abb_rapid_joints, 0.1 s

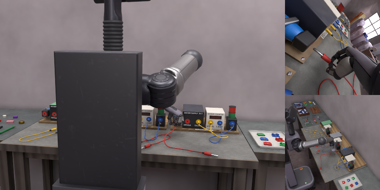R joints 113 25 40 90 94 84 -26, 512 -203 41, 4 -1 -100, -14 -99 0, 0, tips 14 31 90, 16 44 91, 6 38 53, -8 36 47. Torso joints 707. Base. Camera -897 -240 469, 97 14 -19, 15 -99 1
MoveAbsJ [113.1,24.6,39.6,89.5,94.5,84.0,-26.3], vmax, fine, tool0;
g_MoveTo 0.0;
Set_thumb [14.3,31.0,90.0];
Set_index [16.4,43.6,91.4];
Set_middle [5.5,37.9,52.7];
Set_ring [-8.5,35.9,46.8];
Set_torso [707.5];
Set_base [0.0,0.0,0.0];

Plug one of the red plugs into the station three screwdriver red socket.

MoveAbsJ [112.1,23.6,39.8,86.5,94.7,84.2,-27.8], vmax, fine, tool0;
Set_thumb [15.7,43.1,83.5];
Set_index [18.1,32.5,83.9];
Set_middle [5.5,37.9,52.6];
Set_ring [-8.5,35.9,46.7];
